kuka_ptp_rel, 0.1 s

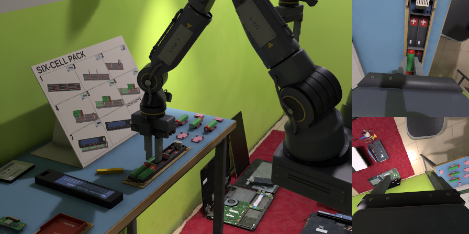R joints -7 9 5 105 -21 72 20, 393 -210 245, 0 0 -100, 0 100 0, 110. L joints -8 38 -42 106 10 34 73, 418 363 27, 0 1 -100, -96 -27 0, 17. Torso joints 498. Base. Camera -487 1208 637, 65 -67 -37, -72 -70 0

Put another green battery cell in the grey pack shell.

L: PTP_REL {A1 0.04, A2 0.07, A3 0.03, A4 0.00, A5 0.04, A6 -0.07, A7 -0.02}
L: GRIP(31.9)
